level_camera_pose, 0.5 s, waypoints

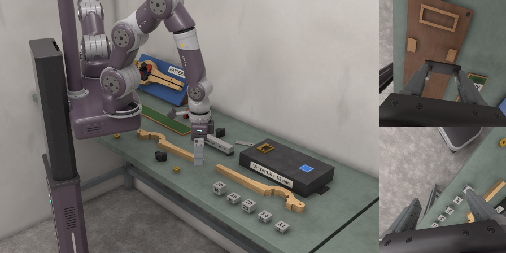R 30 735 1295, -1 100 0, 3 0 100, 94. L -476 833 2172, 1 100 -2, 69 1 73, 61. Base. Camera 961, 0 44 90, 100 0 0
R507684574499600500503500600094 L381708793501600498569501573061 B500500500

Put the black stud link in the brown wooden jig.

L357715806497600507574497568051
